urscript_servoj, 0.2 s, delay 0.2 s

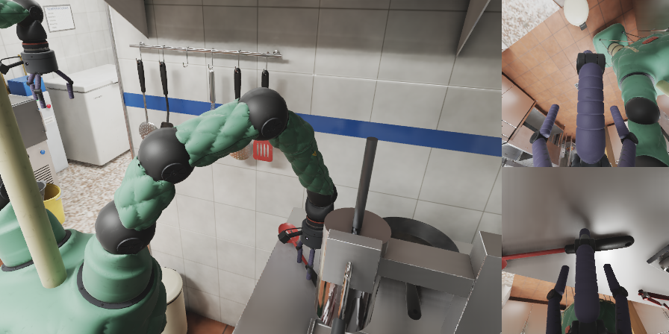R joints 43 16 30 89 -28 40 5, 362 -513 36, -10 2 -100, -43 -90 3, 72. L joints -5 -15 -3 111 -20 88 6, 313 290 454, 0 0 -100, 0 -100 0, 102. Torso joints 319. Camera -406 -622 762, 83 32 -47, 36 -93 0
servoj([0.7538, 0.2749, 0.5223, 1.5494, -0.4945, 0.6949, 0.0820]) # right
rq_move(75) # right
servoj([-0.0830, -0.2543, -0.0437, 1.9406, -0.3490, 1.5314, 0.1034]) # left
rq_move(0) # left
set_torso([0.319])

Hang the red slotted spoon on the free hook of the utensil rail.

servoj([0.7634, 0.3096, 0.5378, 1.5307, -0.5149, 0.6616, 0.0981]) # right
